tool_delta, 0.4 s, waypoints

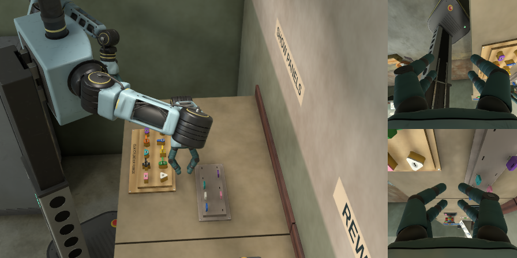R -41 1152 1030, 2 88 -48, 100 0 6, 20, tips 18 -18 131, 19 18 131, -19 18 131, -19 -18 131. L -353 1121 1404, -9 90 -42, 98 0 -21, 64, tips 18 40 131, 19 -40 131, -19 -40 131, -19 40 131. Base. Camera 1255, 0 68 73, 100 1 0

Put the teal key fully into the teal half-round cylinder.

R474570533499501501501t500500500i500500500m500500500r500500500 L500500500500500500501t500500500i500500500m500500500r500500500 B500500500
